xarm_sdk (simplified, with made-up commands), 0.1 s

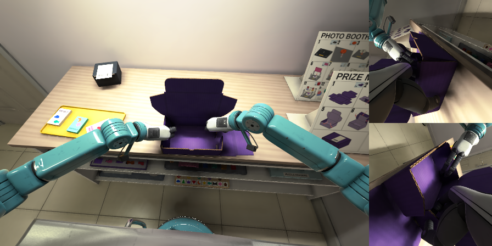R 513 -94 28, 44 -8 -89, 6 100 -6, 0, tips 17 36 107, 20 50 108, 6 45 61. L 480 118 32, 62 3 -78, -7 100 -2, 19, tips 19 -43 122, 22 -78 127, 2 -75 130. Base. Head 5 54. Camera 151 6 563, 58 5 -81, 8 -100 0
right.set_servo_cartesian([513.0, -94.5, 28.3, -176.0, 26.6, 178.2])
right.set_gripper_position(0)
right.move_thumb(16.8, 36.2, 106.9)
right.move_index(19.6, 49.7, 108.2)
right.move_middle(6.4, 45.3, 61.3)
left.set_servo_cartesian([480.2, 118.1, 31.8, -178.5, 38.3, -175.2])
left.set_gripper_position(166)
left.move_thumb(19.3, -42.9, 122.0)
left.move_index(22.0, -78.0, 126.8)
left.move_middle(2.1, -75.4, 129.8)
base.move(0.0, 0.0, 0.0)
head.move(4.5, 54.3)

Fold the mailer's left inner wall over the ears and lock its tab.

right.set_servo_cartesian([509.6, -95.3, 16.2, -175.6, 26.0, 178.5])
right.move_thumb(21.0, 59.8, 91.7)
right.move_index(23.4, 31.4, 92.2)
right.move_middle(6.5, 44.8, 62.9)
left.set_servo_cartesian([481.2, 119.1, 31.1, -178.6, 38.3, -175.1])
left.set_gripper_position(0)
left.move_thumb(21.3, -57.6, 116.5)
left.move_index(24.0, -69.5, 127.8)
left.move_middle(2.2, -64.2, 129.8)
head.move(4.5, 54.4)
